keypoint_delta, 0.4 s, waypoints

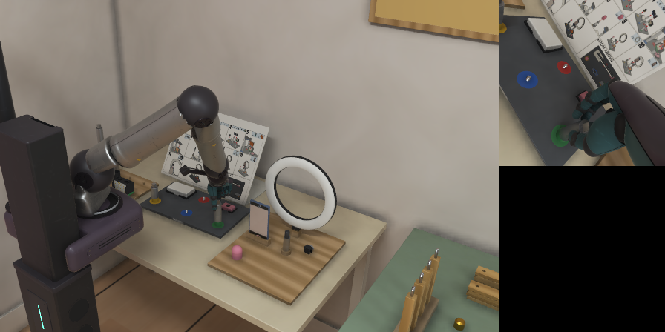R -95 944 1484, -1 100 -1, 5 1 100, 18, tips 16 29 125, 23 61 126, 6 64 125, -10 40 66, -21 39 60. Base. Camera 1781, 1 47 88, 100 -2 0

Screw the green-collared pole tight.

R505498497501501520501500488t500514496i500492497m500494498r500500498l500500498 B500500500
